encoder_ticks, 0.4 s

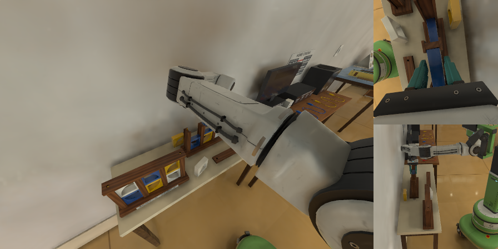R joints 22 88 107 72 -85 -94 25, 654 -406 178, 17 34 -93, 87 -49 -1, 38. Torso joints 508. Base. Head -60 41. Camera 485 122 637, 38 -65 -66, -86 -50 0
2293,3051,3261,2871,1084,977,2330,38,508,0,0,2048,1368,2517

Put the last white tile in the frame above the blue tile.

2305,3090,3218,2890,1056,923,2313,38,508,0,0,2048,1369,2517
